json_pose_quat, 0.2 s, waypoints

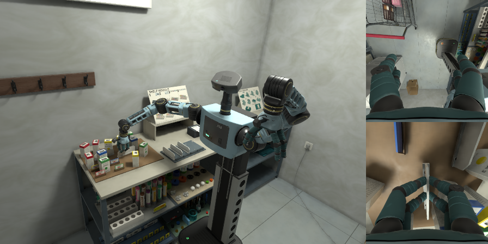R 444 -590 70, 2 -14 -99, 15 -98 14, 0, tips 18 -5 130, 19 8 130, -19 8 130, -19 -6 130. L 342 437 582, 0 0 -100, 0 -100 0, 112, tips 19 66 131, 19 -66 131, -19 -66 131, -19 66 131. Base. Camera 1012 798 969, -58 -71 -40, -79 61 6
{"right": {"position": [0.444, -0.590, 0.070], "rotation": [0.070, 0.995, 0.077, 0.005], "gripper": 0.000, "thumb": [0.018, -0.005, 0.130], "index": [0.019, 0.008, 0.130], "middle": [-0.019, 0.008, 0.130], "ring": [-0.019, -0.006, 0.130]}, "left": {"position": [0.342, 0.437, 0.582], "rotation": [0.000, 1.000, 0.000, -0.001], "gripper": 0.112, "thumb": [0.019, 0.066, 0.131], "index": [0.019, -0.066, 0.131], "middle": [-0.019, -0.066, 0.131], "ring": [-0.019, 0.066, 0.131]}, "base": [0.000, 0.000, 0.000]}

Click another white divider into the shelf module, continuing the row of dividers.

{"right": {"position": [0.444, -0.588, 0.108], "rotation": [0.069, 0.995, 0.077, 0.004], "thumb": [0.018, 0.021, 0.111], "index": [0.019, -0.033, 0.096], "middle": [-0.019, -0.031, 0.097], "ring": [-0.019, 0.033, 0.096]}, "left": {"position": [0.342, 0.438, 0.582], "rotation": [0.000, 1.000, 0.000, 0.000]}}
